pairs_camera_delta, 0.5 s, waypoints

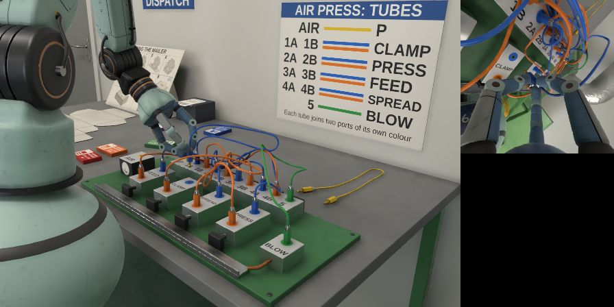R -94 -14 882, 61 78 -11, 61 -56 -56, 11, tips 0 -21 146, 10 1 144, -10 3 144. Base. Camera 406, 0 -94 -34

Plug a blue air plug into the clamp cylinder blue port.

position x=-2 y=+10 z=+6 rotation rx=+0.6 ry=+0.3 rz=-0.7 grip=-11 thumb thumb_x=+0 thumb_y=+0 thumb_z=+0 index index_x=-10 index_y=+0 index_z=-5 middle middle_x=+11 middle_y=-2 middle_z=-5 | base forward=+0 left=+0 turn_left=+0.0
